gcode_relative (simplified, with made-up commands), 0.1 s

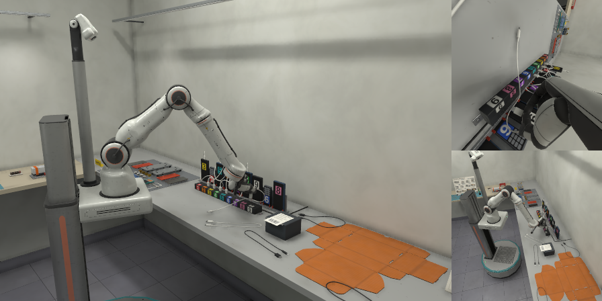R 721 51 879, 83 19 -52, -34 92 -21, 0, tips 24 56 155, 27 74 157, 9 64 89, -14 61 79, -31 60 72. Base. Camera -27 -1579 1538, 34 91 -24, 94 -35 -1

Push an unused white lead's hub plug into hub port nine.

G91 G1 X2.3 Y-1.5 Z-4.0
